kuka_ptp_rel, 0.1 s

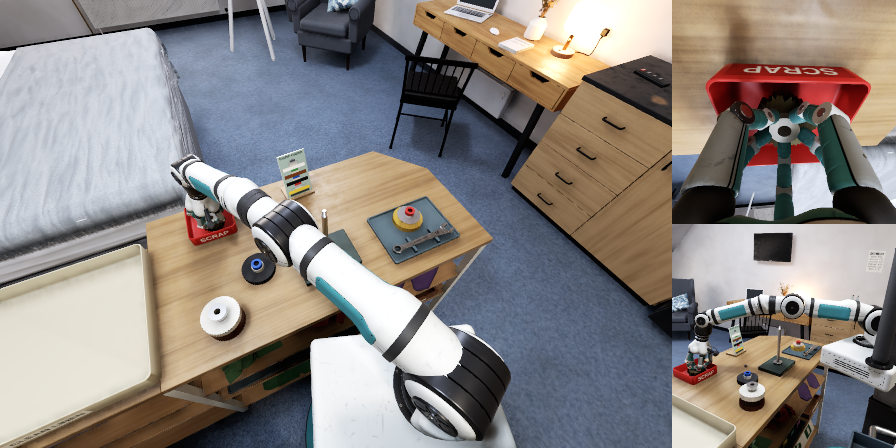R joints -43 78 30 0 60 -14, 645 551 46, 15 14 -98, 53 83 20, 31, tips 0 -22 146, 22 -7 146, 15 20 146, -13 19 146, -22 -7 146. Torso joints 724. Base. Head -5 54. Camera 16 183 821, 59 -6 -81, -9 -100 0

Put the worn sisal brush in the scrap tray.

GRIP(17.6)
SET_thumb({thumb_x 0.0, thumb_y -6.1, thumb_z 2.5})
SET_index({index_x 5.6, index_y -1.0, index_z 2.0})
SET_middle({middle_x 5.0, middle_y 6.5, middle_z 3.5})
SET_ring({ring_x -4.0, ring_y 7.0, ring_z 3.5})
SET_little({little_x -6.1, little_y -2.5, little_z 2.6})
